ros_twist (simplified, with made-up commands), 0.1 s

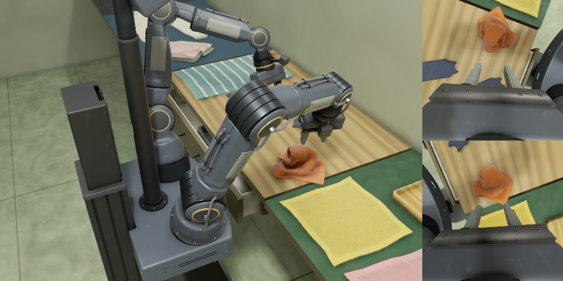R 435 -139 324, 10 36 -93, 97 -26 0, 50. L 434 82 322, 10 -36 -93, -97 -24 -1, 50. Base. Camera -197 -929 1032, 30 75 -59, 92 -39 -4

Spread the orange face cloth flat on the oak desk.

right_twist: {linear: {x: 0.000, y: 0.000, z: 0.000}, angular: {x: 0.00, y: 0.00, z: 0.00}}
right_gripper: {position: 0.050}
left_twist: {linear: {x: -0.026, y: -0.033, z: -0.074}, angular: {x: 0.16, y: -0.69, z: -0.68}}
left_gripper: {position: 0.034}
cmd_vel: {linear: {x: 0.000, y: 0.000}, angular: {z: 0.00}}
